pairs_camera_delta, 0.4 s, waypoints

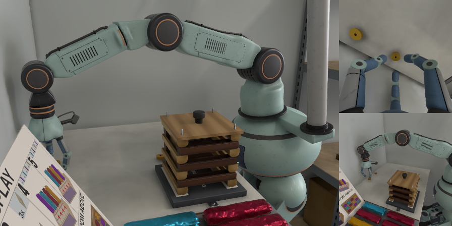R -326 148 814, 1 95 31, 32 29 -90, 45, tips 0 -30 147, 27 15 147, -26 15 147. Base. Camera 444, 0 -95 -31

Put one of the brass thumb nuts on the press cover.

position x=+1 y=+37 z=+12 rotation rx=+0.0 ry=-0.5 rz=-0.2 grip=-1 thumb thumb_x=+0 thumb_y=+0 thumb_z=+0 index index_x=+0 index_y=+0 index_z=+0 middle middle_x=+0 middle_y=+0 middle_z=+0 | base forward=+0 left=+0 turn_left=+0.0
